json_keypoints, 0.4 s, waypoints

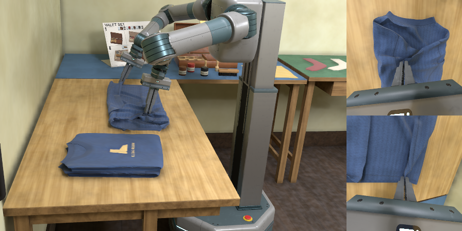R 546 -362 24, 42 -1 -91, 91 -1 42, 4. L 444 119 35, 23 -1 -97, 97 13 23, 4. Base. Camera 638 1857 710, -17 -91 -37, -99 16 5
{"right": {"points": [496.2, -361.4, 132.7, 535.7, -362.0, 18.7, 557.2, -362.3, 28.7]}, "left": {"points": [416.9, 119.7, 152.3, 455.9, 120.6, 38.2, 432.5, 117.5, 32.7]}, "base": [0.0, 0.0, 0.000]}

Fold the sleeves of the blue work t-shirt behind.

{"right": {"points": [489.9, -361.9, 131.5, 528.7, -362.6, 17.3, 550.8, -362.9, 27.4]}, "left": {"points": [412.2, 118.3, 149.9, 449.5, 119.8, 35.2, 425.4, 115.8, 30.0]}, "base": [0.2, 0.1, 0.000]}
